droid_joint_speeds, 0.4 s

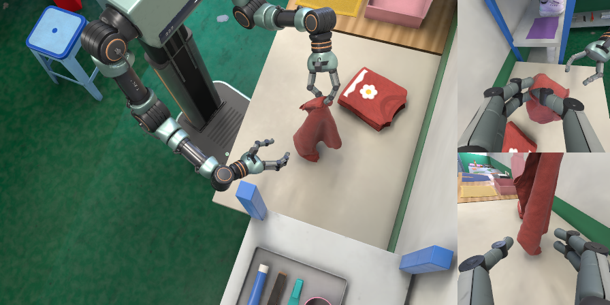R joints 10 8 71 77 -73 -16, 527 -99 228, 27 88 -39, 96 -20 21, 66, tips 0 -42 146, 12 41 147, -12 41 147. L joints 16 -6 109 29 -88 33, 586 76 416, 51 -57 -64, -84 -49 -23, 0, tips 0 5 142, 12 -8 145, -12 -6 144. Torso joints 938. Base. Camera 873 -413 1695, -31 13 -94, 76 63 -16

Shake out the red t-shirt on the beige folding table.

[-0.25, -0.16, 0.12, 0.13, 0.30, 0.10, 0.53, 0.000, 0.008, 0.000, 0.000, -0.003, 0.000, 0.000, -0.003, 0.000, 0.03, 0.00, -0.03, 0.01, 0.00, 0.40, 1.00, 0.000, 0.000, 0.000, 0.000, 0.000, 0.000, 0.000, 0.000, 0.000, 0.000, 0.000, 0.000, 0.000]
